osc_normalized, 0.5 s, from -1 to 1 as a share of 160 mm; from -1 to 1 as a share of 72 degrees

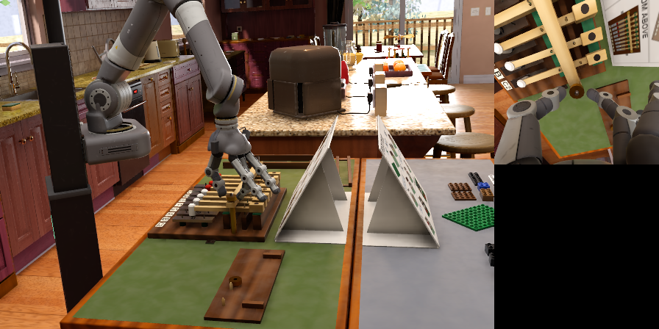R 302 -410 141, 0 0 -100, 55 -83 0, 37, tips 0 -31 176, 30 125 157, 0 29 178, -30 123 159. Base. Camera -164 -1785 627, 34 90 -27, 93 -37 -6

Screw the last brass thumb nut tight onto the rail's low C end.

[-0.247, -0.291, 0.216, -0.003, -0.002, 0.068, 0.51, 0.000, 0.000, 0.000, 0.000, 0.000, 0.000, 0.000, 0.000, 0.000, 0.000, 0.008, -0.011, 0.000, 0.000, 0.000]
